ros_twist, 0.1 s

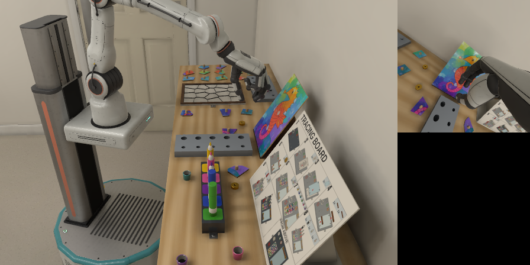R 655 0 201, 4 0 -100, 96 28 4, 29, tips 21 41 177, 34 91 178, 9 92 178, -14 58 93, -31 55 84. Base. Camera 824 -1187 766, -25 82 -52, 96 28 -2

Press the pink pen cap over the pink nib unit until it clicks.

twist: {linear: {x: 0.007, y: 0.246, z: -0.007}, angular: {x: 0.00, y: 0.00, z: 0.00}}
gripper: {position: 0.029}
thumb: {thumb_x: 0.000, thumb_y: 0.000, thumb_z: 0.000}
index: {index_x: 0.000, index_y: 0.000, index_z: 0.000}
middle: {middle_x: 0.000, middle_y: 0.000, middle_z: 0.000}
ring: {ring_x: 0.000, ring_y: 0.000, ring_z: 0.000}
little: {little_x: 0.000, little_y: 0.000, little_z: 0.000}
cmd_vel: {linear: {x: 0.000, y: 0.000}, angular: {z: 0.00}}
